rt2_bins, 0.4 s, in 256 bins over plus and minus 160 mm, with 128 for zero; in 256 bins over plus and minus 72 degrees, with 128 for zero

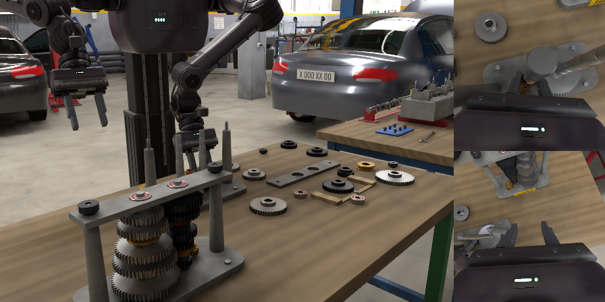R 456 -353 244, 57 0 -82, 0 -100 0, 50. L 436 -71 62, 56 -7 -83, -14 -99 -1, 30. Base. Camera 1357 -560 439, -82 50 -29, 52 85 -1

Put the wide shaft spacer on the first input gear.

0 128 128 128 128 128 128 139 128 128 128 128 128 129 148 128 128 128
